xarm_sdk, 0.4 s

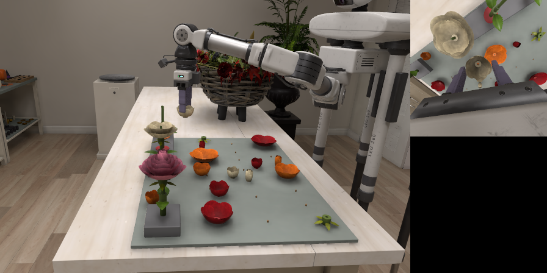R 814 25 1130, 0 -1 -100, -48 -87 1, 58. Base. Camera 1053 999 1381, -29 -90 -33, -96 29 4
arm.set_servo_cartesian([813.9, 24.7, 1130.5, 179.3, -0.1, -29.0])
arm.set_gripper_position(448)
base.move(0.0, 0.0, 0.0)

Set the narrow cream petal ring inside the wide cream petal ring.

arm.set_servo_cartesian([887.5, 36.1, 1143.4, 180.0, -0.1, -28.5])
arm.set_gripper_position(447)
